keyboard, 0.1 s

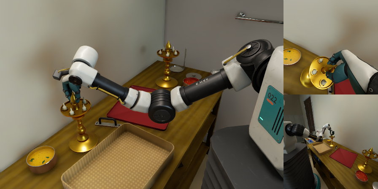R -283 479 726, 0 100 -1, -76 0 65, 21, tips 14 29 124, 24 65 125, 6 65 124, -10 41 58, -22 41 52. Base. Camera 728, -1 54 84, 100 2 0

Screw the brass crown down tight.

> e2 x15 ring -1 1 -1 little 0 1 -1
